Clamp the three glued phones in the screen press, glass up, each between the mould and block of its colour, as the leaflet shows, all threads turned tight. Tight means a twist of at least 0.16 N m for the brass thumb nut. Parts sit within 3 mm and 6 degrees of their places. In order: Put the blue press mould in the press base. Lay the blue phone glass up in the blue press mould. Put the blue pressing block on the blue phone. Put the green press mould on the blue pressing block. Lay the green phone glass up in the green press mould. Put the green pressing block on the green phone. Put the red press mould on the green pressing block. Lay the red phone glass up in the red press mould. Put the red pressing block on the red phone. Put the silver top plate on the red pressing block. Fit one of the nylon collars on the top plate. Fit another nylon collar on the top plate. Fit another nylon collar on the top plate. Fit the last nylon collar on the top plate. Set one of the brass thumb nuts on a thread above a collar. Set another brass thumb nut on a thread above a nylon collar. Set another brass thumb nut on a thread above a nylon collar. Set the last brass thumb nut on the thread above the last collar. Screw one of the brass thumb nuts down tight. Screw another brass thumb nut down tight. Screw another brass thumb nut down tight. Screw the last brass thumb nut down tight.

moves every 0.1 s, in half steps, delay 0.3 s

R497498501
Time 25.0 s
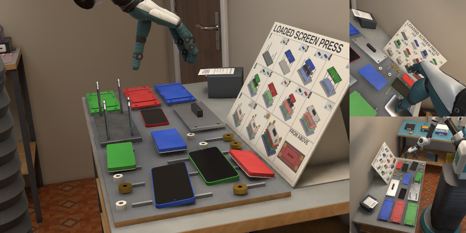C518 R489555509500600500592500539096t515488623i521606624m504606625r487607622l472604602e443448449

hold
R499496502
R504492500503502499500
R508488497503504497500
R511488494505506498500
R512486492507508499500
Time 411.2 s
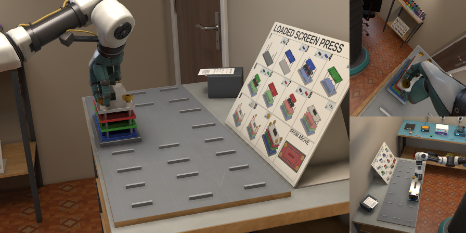C518 R450583541500600500460500592035t515522624i524572625m506571625r490540566l478539559e389545493

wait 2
Rt500505500i500495500m500495500
hold
Ri500495500m500495500
Rt500500499i499500500m500499500
Rt500504499i499498500m500498499
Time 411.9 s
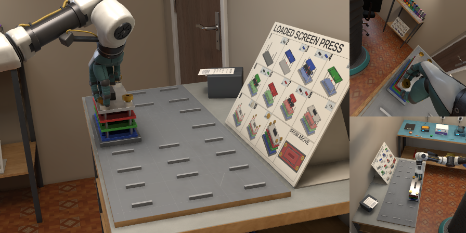C518 R450583541499600500460500592032t515523624i524570625m506570626r490540566l478539559e389545493

Rt501509498i499496499m500496498r500500497l501501498
Rt501513497i500494498m500494497
Ri500494498r500500497l501501497
Ri499493498m500493498r500500497
Rr500500497l500500498
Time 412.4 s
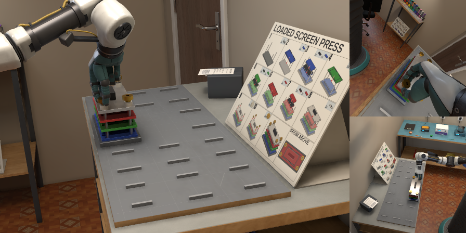C518 R450583541499600500460500592022t515529623i523567625m506566625r490540565l479539559e389545493

R496496499501522498500r500500497l500500498
R496496499498562499500r500500497l500500498
R495496496498588499500
R494496498500592500500t501511497m500495498r500501498l500501498
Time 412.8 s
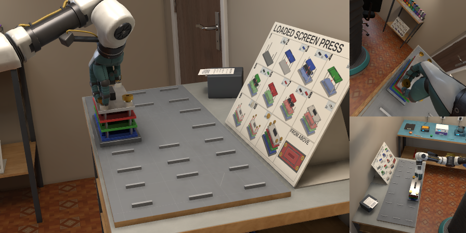C518 R450583541499600500460500592020t515530623i523566625m506565625r490540561l479540555e389545493

R494496500503588499500
R496496500503586499500
R495496502501586498500t503510498m499493498r499501499l500501498
R495496502500590500500
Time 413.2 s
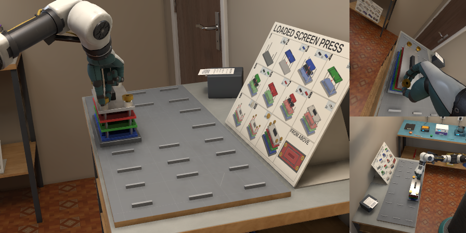C518 R449583541500600499512501599020t514531623i523566625m506565625r491540558l479541553e382545475

R497496503500596500500
R497496501500602500500t503510497r500502499
R497496501498608499500
R497496501498610499500
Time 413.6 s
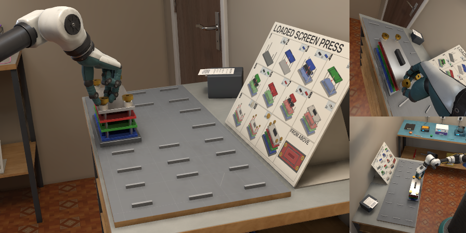C518 R449583541500600500568500573020t514531624i523566625m506565625r490541557l478542551e375549470

R499496502498608499500
R499496502498608499500
R497496501497608501500t501511497i499494499m501496498
R497496501497610501500
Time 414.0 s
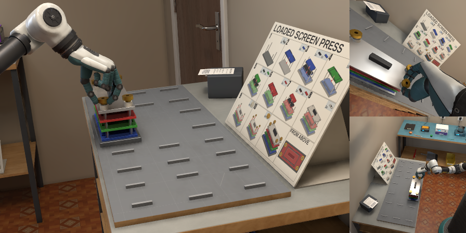C518 R449583541500600501600500506020t516530624i523566625m506564625r490543556l478542550e367566492

R499496502497610501500
R499496502498592499500
R497496501498552499500t502510497i500496499m500497499
hold
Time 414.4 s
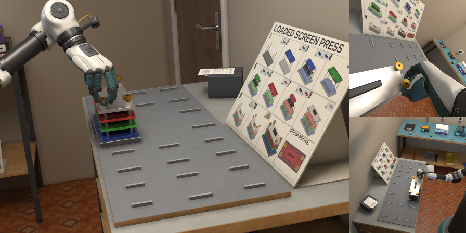C518 R449583541500600501574501433020t516529624i523565625m506563625r490543556l478542550e367567519

hold
Rt502508498i499497499
Rt501503500i499499500m500499500
Rt500499500i500501500m500501500
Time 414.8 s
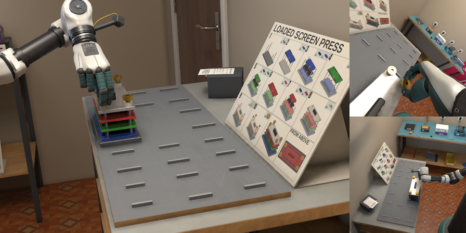C518 R449583542500600500540500409020t514529624i524565625m507564625r490543556l478542550e372561528

Rt500497500i500503500m500503500
Rt500496500i500504500m500504500
hold
Rm500503500r500498502l500499502
Ri500501500r500499504l500499503
Rt501499500r500497504l501498506
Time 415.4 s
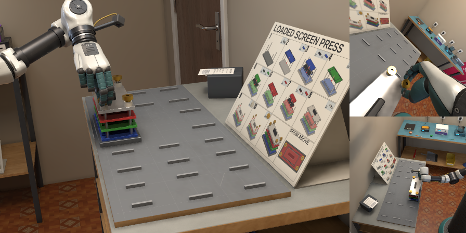C518 R449583542500600500541500409027t514526624i524568625m507567625r490543556l478542550e372561529

Rr500499505l500499503
R498496499500498500500r500500504
R498496499500466500500r500500504l500500502
R496496499500424500500r500500502
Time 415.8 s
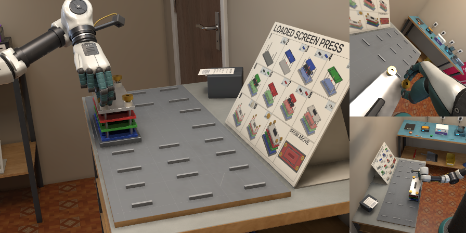C518 R449583542500600500541500409031t514524624i524570625m507570625r490541560l478540554e372561529

R494498498500400500500r500500502
R494496498501394498500l500500502
R496496499501392498500
R497496501500392500500l501500501
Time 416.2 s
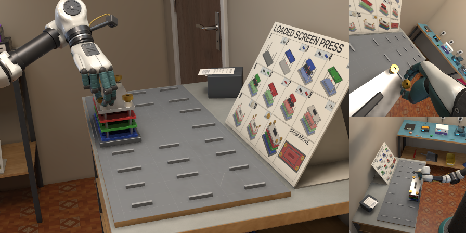C518 R449583541499600500563500422031t515524624i524570625m507570625r490540564l478540557e369565523

R499496502500392500500
R497496501502392501500l501499501
R497496501502394501500
R497496501502398501500
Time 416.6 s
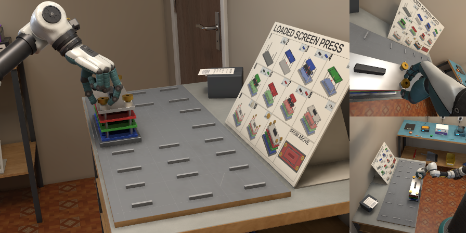C518 R449583541500600499599500490031t515524624i524570625m507570625r490541565l478540559e366568500

R499494502502404501500
R500494500502410501500
R502494501502414501500
R502496501502416501500
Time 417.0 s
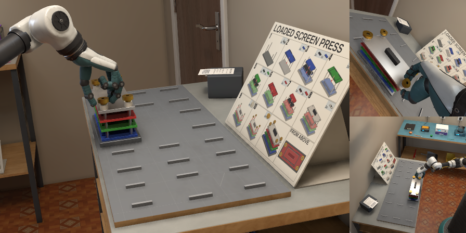C518 R449584541500600499578501562031t515524624i524570625m507570625r490541566l479539560e372554473

R502496501502414501500
R502496501501410503500
R502496501500404500500
R499496504500424500500
